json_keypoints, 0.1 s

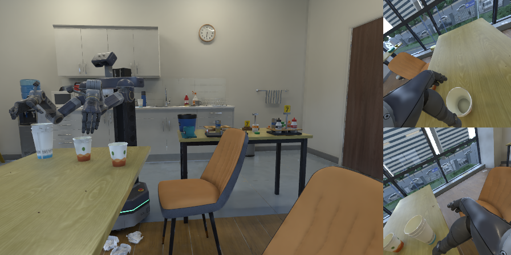R 683 82 963, 15 84 -52, 98 -18 -1, 96, tips 15 -12 123, 21 106 124, 4 106 125, -13 107 122, -28 104 102. L 676 509 894, 16 -11 -98, -61 -79 -1, 96, tips 15 11 123, 21 -104 125, 4 -105 125, -12 -103 122, -27 -101 104. Base. Camera 1344 1377 1022, -89 -44 -13, -44 90 -1
{"right": {"points": [665.2, -18.9, 1024.8, 626.2, 92.9, 963.6, 740.3, 71.8, 962.4], "thumb": [15.0, -12.0, 123.1], "index": [21.1, 105.7, 124.2], "middle": [4.0, 106.3, 125.3], "ring": [-12.5, 106.7, 121.6], "little": [-28.1, 104.4, 102.2]}, "left": {"points": [657.1, 522.6, 1011.7, 640.7, 463.3, 893.5, 711.6, 555.1, 894.6], "thumb": [14.8, 10.9, 123.4], "index": [21.1, -103.6, 124.9], "middle": [4.0, -105.4, 125.5], "ring": [-12.3, -103.1, 122.1], "little": [-27.3, -100.7, 104.3]}, "base": [0.0, 0.0, 0.000]}

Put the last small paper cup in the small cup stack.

{"right": {"points": [665.1, -18.7, 1024.9, 626.1, 93.1, 963.6, 740.2, 72.0, 962.4]}, "left": {"points": [641.5, 558.7, 1025.5, 640.4, 494.2, 908.8, 702.0, 592.5, 911.7], "thumb": [14.9, 12.1, 123.1], "index": [21.1, -105.7, 124.2], "middle": [4.0, -106.6, 125.3], "ring": [-12.3, -106.9, 121.4], "little": [-28.3, -104.7, 102.3]}, "base": [0.1, 0.0, 0.000]}
